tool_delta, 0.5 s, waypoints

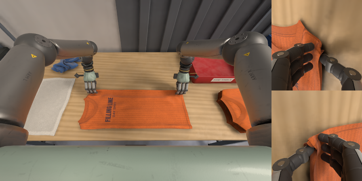R 302 653 408, 0 90 -43, 1 -43 -90, 13, tips 0 -14 144, 23 11 145, 0 16 146, -23 14 146. L -295 654 416, 0 90 -44, 0 44 90, 13, tips 0 15 144, 23 -14 146, 0 -15 146, -23 -14 146. Base. Head 0 57. Camera 1481, 0 84 54, 100 0 0

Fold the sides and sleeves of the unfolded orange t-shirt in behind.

R500493490506500500530t500482501i500516501m500513500r500514500 L499507491495500500527t500515501i500487500m500488500r500486501 B500500500
